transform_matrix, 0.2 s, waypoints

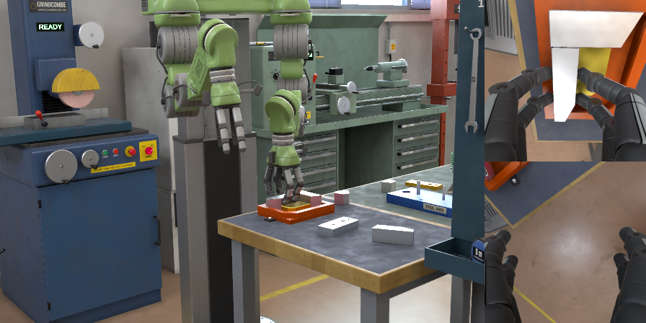R 541 -251 232, 9 6 -99, 94 -34 7, 126, tips 18 -74 147, 18 74 147, -18 74 147, -18 -74 147. L 413 -32 44, 0 0 -100, 98 20 0, 26, tips 18 20 146, 18 -22 147, -18 -22 147, -18 21 147. Base. Camera 1880 -886 476, -88 44 -19, 45 89 -3
right matrix: 0.334 0.938 0.094 0.541 0.938 -0.341 0.060 -0.251 0.088 0.069 -0.994 0.232; gripper: 0.126; thumb: 0.018 -0.074 0.147; index: 0.018 0.074 0.147; middle: -0.018 0.074 0.147; ring: -0.018 -0.074 0.147
left matrix: -0.197 0.980 0.004 0.413 0.980 0.197 0.000 -0.032 0.000 0.004 -1.000 0.044; gripper: 0.026; thumb: 0.018 0.020 0.146; index: 0.018 -0.022 0.147; middle: -0.018 -0.022 0.147; ring: -0.018 0.021 0.147
base: 0.000 0.000 0.000

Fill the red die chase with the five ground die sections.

right matrix: 0.334 0.938 0.094 0.542 0.938 -0.341 0.059 -0.251 0.088 0.069 -0.994 0.232
left matrix: -0.196 0.981 0.003 0.412 0.981 0.196 0.001 -0.032 0.001 0.003 -1.000 0.046; gripper: 0.034; thumb: 0.018 0.025 0.147; index: 0.018 -0.027 0.147; middle: -0.018 -0.027 0.147; ring: -0.018 0.026 0.147
